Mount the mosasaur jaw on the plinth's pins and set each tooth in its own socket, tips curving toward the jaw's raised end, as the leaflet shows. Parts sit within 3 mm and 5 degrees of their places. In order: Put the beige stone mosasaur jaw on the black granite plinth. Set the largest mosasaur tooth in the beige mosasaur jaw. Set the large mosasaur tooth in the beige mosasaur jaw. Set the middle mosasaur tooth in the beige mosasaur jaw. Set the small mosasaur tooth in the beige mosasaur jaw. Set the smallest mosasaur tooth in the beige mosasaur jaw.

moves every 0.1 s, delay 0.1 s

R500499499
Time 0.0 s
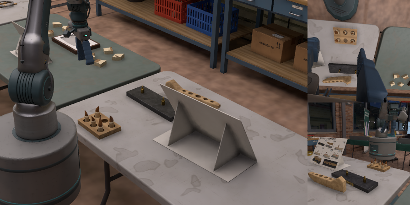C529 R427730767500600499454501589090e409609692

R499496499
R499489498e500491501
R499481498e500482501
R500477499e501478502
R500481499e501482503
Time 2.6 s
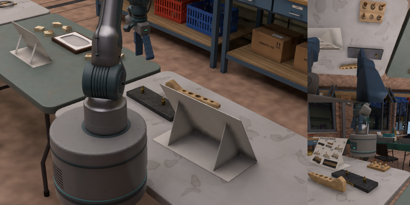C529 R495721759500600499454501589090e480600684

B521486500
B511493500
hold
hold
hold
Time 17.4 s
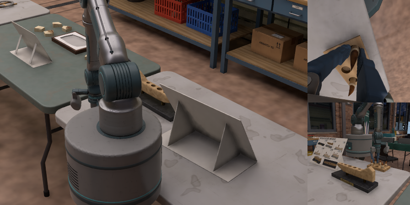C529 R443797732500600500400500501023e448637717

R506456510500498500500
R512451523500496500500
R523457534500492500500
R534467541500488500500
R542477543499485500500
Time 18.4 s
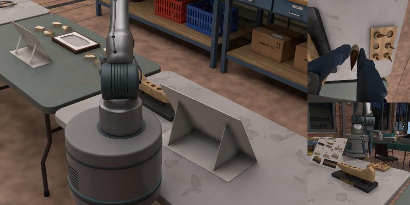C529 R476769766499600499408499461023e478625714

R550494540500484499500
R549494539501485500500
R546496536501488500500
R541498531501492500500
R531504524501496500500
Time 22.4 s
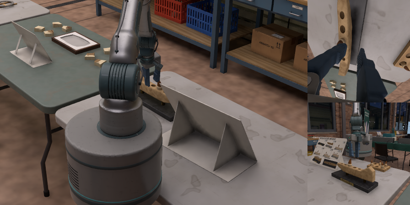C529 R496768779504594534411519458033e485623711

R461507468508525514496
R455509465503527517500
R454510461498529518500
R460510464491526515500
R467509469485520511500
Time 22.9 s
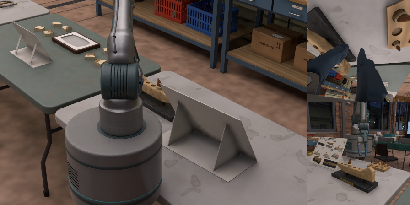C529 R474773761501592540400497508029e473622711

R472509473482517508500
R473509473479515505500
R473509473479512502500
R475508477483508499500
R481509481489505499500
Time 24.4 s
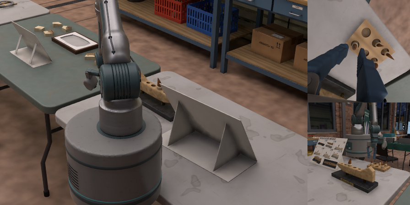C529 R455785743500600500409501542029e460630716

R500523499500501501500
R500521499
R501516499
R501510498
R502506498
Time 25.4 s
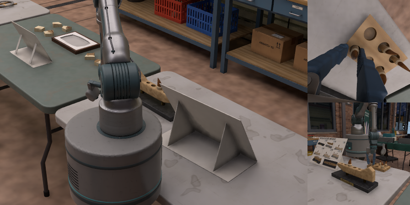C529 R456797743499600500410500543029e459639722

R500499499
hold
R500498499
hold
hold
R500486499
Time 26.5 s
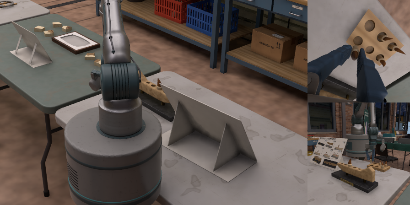C529 R462784752499600500417499556021e467630717

R535482544501547500500
R533483543501549499500
R531484542501549499500
R530485542501549500500
R530485542501549500500
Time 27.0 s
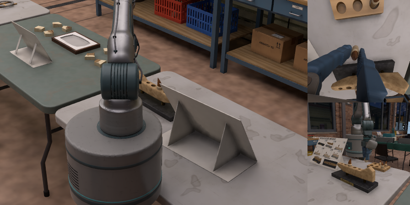C529 R480775776500600500490500600021e479634720

R530486541501548500500
R530486539501544500500
R531488536501538500500
R531489531501530499500
R530492526501522499500
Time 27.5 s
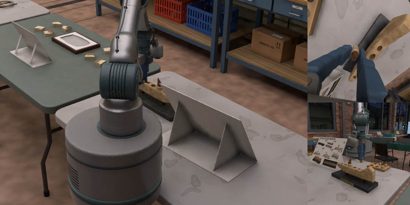C529 R497769797500600501565499576021e488643724

R525498519501513499500
R520505512501506499500
R511509506
R504508501
R499505498500500499500
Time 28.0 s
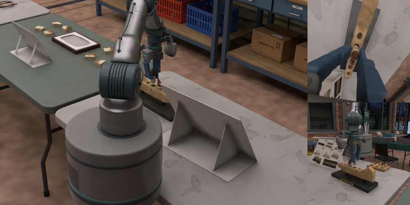C529 R508771805501600501577498564021e492651727

R499500498
hold
R500498499
hold
R500501499
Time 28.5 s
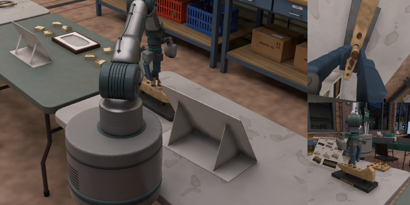C529 R508772805502600501577498564021e492651727

R501503500
R501505499
R500505499
R499507499
R499509499
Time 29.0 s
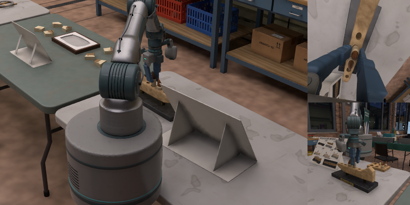C529 R508775805502600501577498564021e492654728

R500510499
R500509499
R500505499
hold
hold
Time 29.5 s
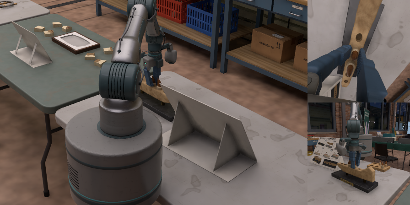C529 R508780805502600501577498564021e493657729

R500499499500500500510
hold
hold
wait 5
R501498499
R502495500
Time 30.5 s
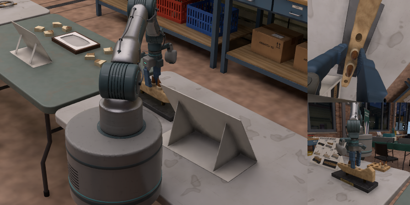C529 R508780805502600501577498564031e493657729

R501483500
R497470498502500500500
R485462492509499500500
R472464485516498499500
R462477481524496498500
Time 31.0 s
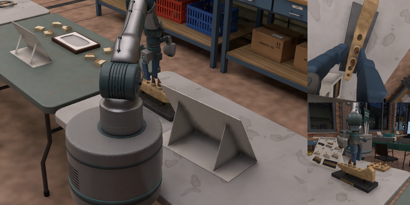C529 R503766803502599513576489564031e489639722

R458492479529495497500
R456502476526494498500
R451508472517492499500
R447513468508490500497
R441515467502489500500
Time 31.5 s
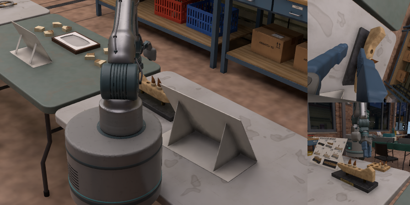C529 R481767791502588548568464564031e479626714

R443516466494490501500
R446517464483491500500
R451517466475492499500
R458515470472493497500
R464513474475495496500
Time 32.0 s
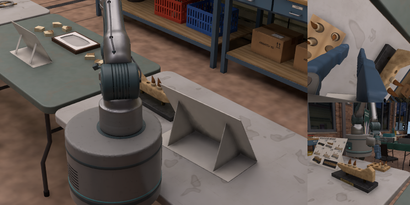C529 R451777773497598520555485582028e461629715

R473511478481497497500
R481511484488498498500
R488510490494499499500
R494507495
R498502498
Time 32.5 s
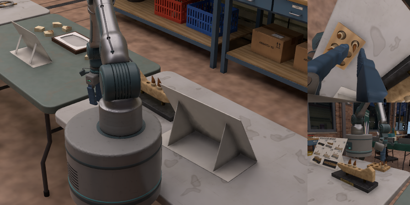C529 R442783766500600500552500585028e454635718

hold
R500499499
hold
R500502499
R500508499
R500516499
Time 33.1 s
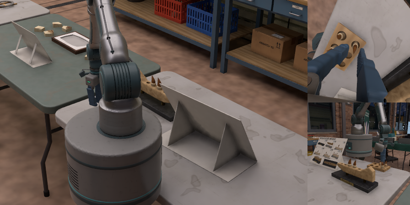C529 R442785766500600500552500585028e454637719

R500521499
R500522498
R500518499500500500500
R500513498
R499509497
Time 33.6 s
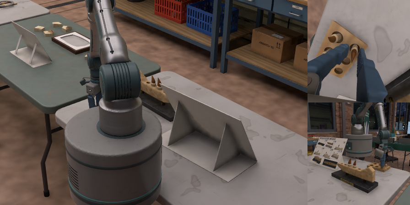C529 R442796766500600500552500585028e453646723

R498505497
R499502498
hold
hold
R500498498500500500472
hold
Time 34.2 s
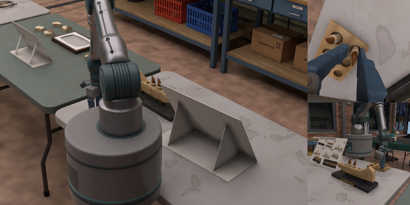C529 R442797765500600500552500585028e452647724

hold
R499499499
hold
hold
hold
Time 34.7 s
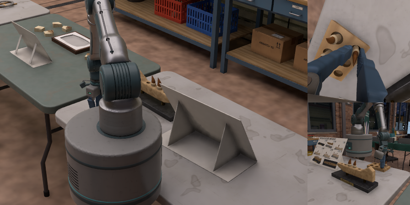C529 R442797765500600500552500585019e452647724

hold
R500485499
R503471500500498500500
R522464504500488500500
R542468508500476499500
R550475511500463500500
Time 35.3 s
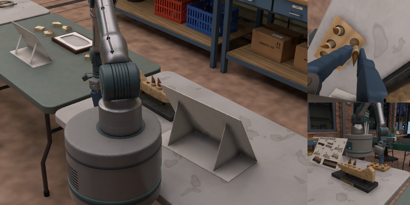C529 R451785767500600500536500593019e459637720

R547481510500453499500
R543485510500447499500
R540485509500446499500
R539486509500447500500
R538487507500447500500
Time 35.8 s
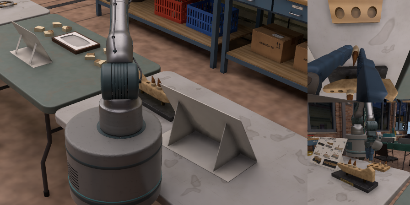C529 R474777773499600499446500584019e475633719

R537487507500447500500
R537487507500447500500
R538487507500447500500
R540487508500447500500
R540488508500448500500
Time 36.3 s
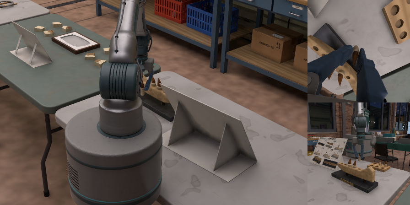C529 R492771776499600499401499511019e484632718

R540489509500451500500
R540491511501459500500
R538493511501469500500
R531501510500480500500
R523507509500489500500
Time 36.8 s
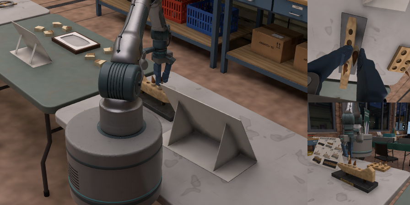C529 R515768783498600498421498439019e498636718

R513511505
R505509501501499500500
R499505499
hold
hold
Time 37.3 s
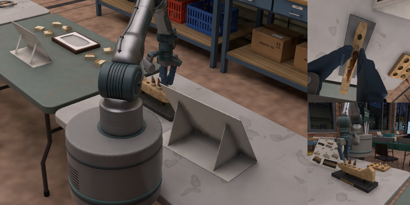C529 R518772784498600498423498436019e500640720

hold
R499501499500501500500
R498504499500502500500
R498506498500502499500
R499505498
R500507498
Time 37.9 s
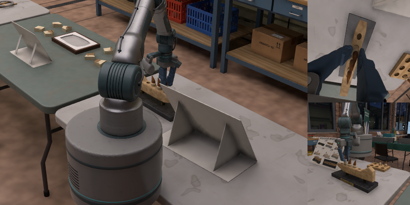C529 R518774784499600498422498438019e500641721

R500509499
R500510499
R500509499500500500500
hold
hold
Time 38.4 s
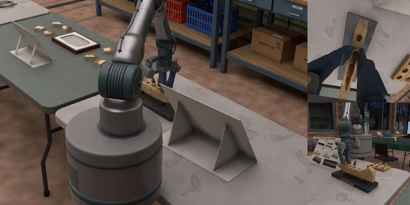C529 R518780784499600498422498438019e500645722

R499500499
hold
R499500499500500500510
hold
hold
hold
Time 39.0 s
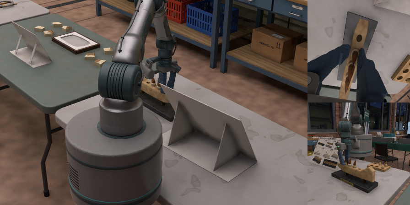C529 R518780784499600498422498438029e500645723

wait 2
R499499498
R498495497
R497483497
R495471497501500500500
R481470492507500498500
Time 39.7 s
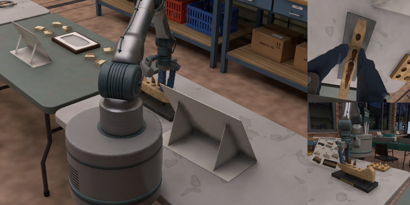C529 R517774784499600499422498438029e499640720

R464477487515499496500
R454488486523498495500
R454497487529498496500
R454502486530497497500
R448503483526496500500
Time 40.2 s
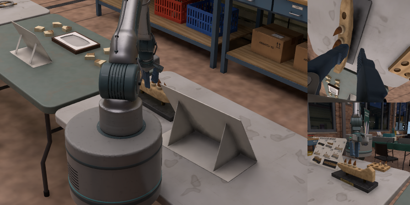C529 R495769778506592540425530441029e486623711

R437505481519495503497
R434508478509494505500
R436510476501494505500
R437511476496493505500
R438512475489493504500
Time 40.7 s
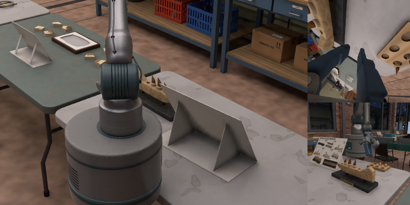C529 R462773767496585553429534439026e466625713

R440514474478494502500
R444514474470496499500
R453512477470497495500
R460509480475497494500
R465508482482498495500
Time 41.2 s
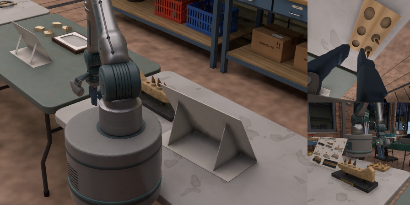C529 R435780755497599511434506425026e449628711

R474509486488499497500
R484509492
R492507496498500500500
hold
hold
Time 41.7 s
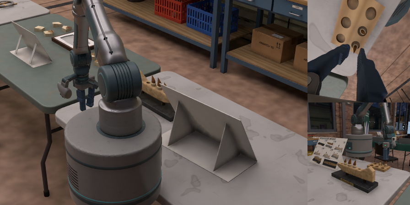C529 R427784751500600500434500425026e442634713

hold
R500506500
R500513500
R500518500
R500519500
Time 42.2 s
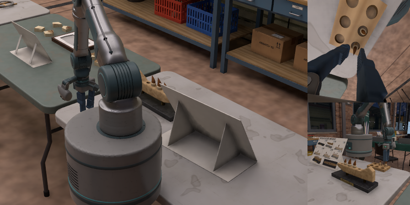C529 R427789752500600500434500425026e442638715

R500517499
R501514499
R501510500
R502507501
hold
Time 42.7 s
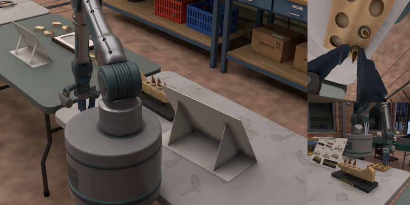C529 R427797752500600500434500425026e441644718

hold
hold
R500499499500500500475
hold
hold
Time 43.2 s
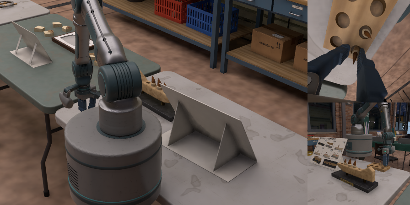C529 R427797752500600500434500425017e441644719

hold
hold
hold
R500486499
R502473501
R515468512
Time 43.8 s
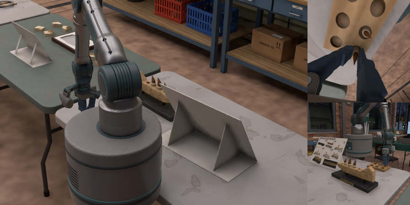C529 R427794752500600500434500425016e442640717

R530471525500501499500
R541476534499502500500
R545480537499503500500
R546482538500503499500
R545482538500504499500
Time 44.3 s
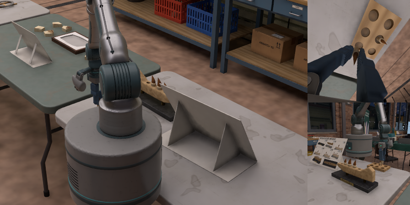C529 R443782766499600499432499426016e455635718

R546484538500504499500
R546485539500504499500
R546485539500504499500
R545485539501504499500
R546486537501504499500
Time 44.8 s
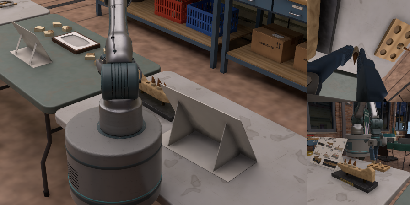C529 R471773789500600498427498432016e474640724

R545487537501504500500
R542489533500503500500
R538492528
R529498521501501500500
R520504514
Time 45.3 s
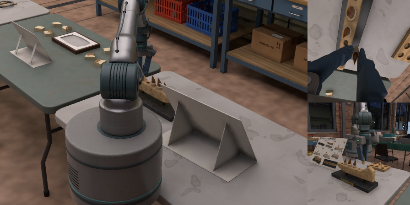C529 R494768806499600498423498436016e486652728

R510508506501500500500
R503509501
R499505499
hold
hold
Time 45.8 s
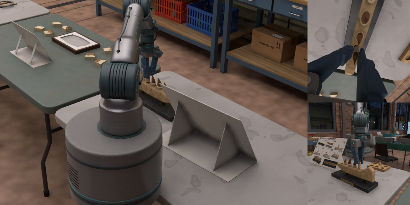C529 R497772809499600498423498436016e488656730

hold
hold
hold
R499498498
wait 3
R501501499501501501500
R501504499501502501500
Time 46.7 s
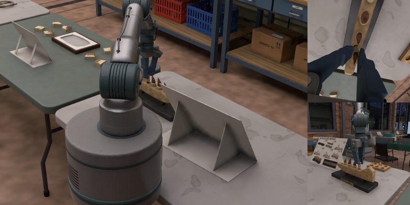C529 R497772809499600498423498436016e488656730

R501506499
R499505499
R499506499
R499508498
R500510498
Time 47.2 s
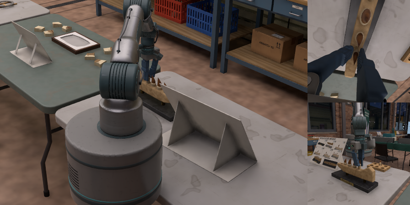C529 R498776809498600499422498438016e488659731

R500510498
hold
R499500499
hold
hold
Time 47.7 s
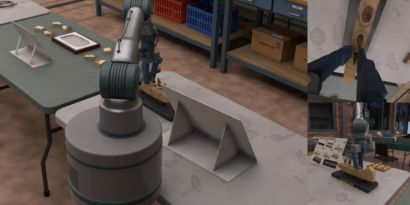C529 R498780809498600499422498437016e488661731

R499499499501500500510
hold
hold
hold
hold
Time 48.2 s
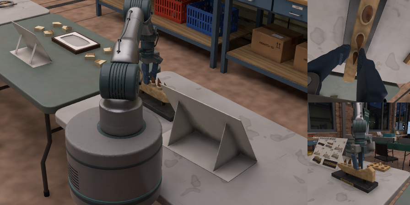C529 R498780809498600500422498437026e488661731

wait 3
R499498497
R498495497
R498484497
R497472496501500500500
R487470487507498498500
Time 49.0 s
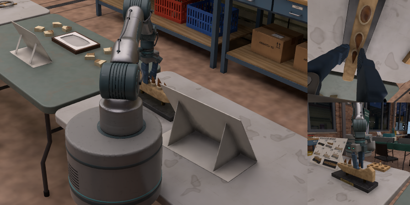C529 R497776809498600500422498437026e488656730

R476475477514495497500
R471485471522490495500
R472496471527486495500
R471502470529483495500
R468504464526478492500
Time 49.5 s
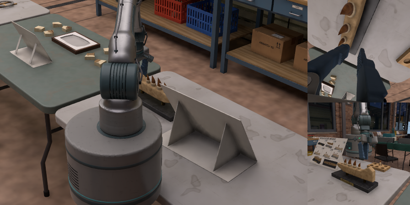C529 R484768797502594535434527430026e479630717

R463506455520473489497
R458509450511470487500
R458511449502469486500
R458512450496469486500
R458512450491470487500
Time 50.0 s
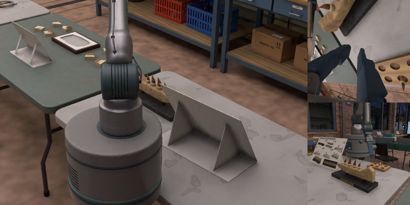C529 R464773773496584555485553417023e467626714

R461512451481472489500
R465512454473476489500
R471511459472481490500
R474510463474486493500
R479509469480491495500
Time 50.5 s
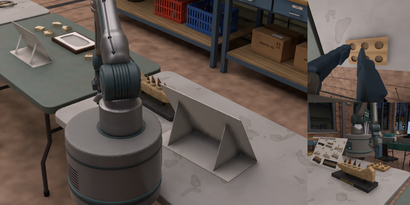C529 R445780749495598517532518407023e454626711

R482509475487494496500
R489509484493498498500
R494508491
R498505496499500500500
hold
